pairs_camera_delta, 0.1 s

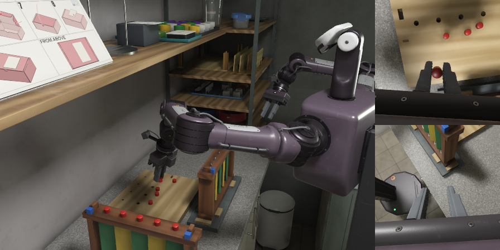R 359 -43 1551, -47 88 -8, -65 -28 70, 30. L -106 192 1271, -22 84 49, 55 -31 77, 17. Base. Camera 828, 0 -93 -37

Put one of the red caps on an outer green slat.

R: position x=+0 y=+1 z=+0 | L: position x=+26 y=-45 z=-12 rotation rx=-0.1 ry=-5.1 rz=-2.1 grip=-17 | base forward=+0 left=+0 turn_left=+0.0
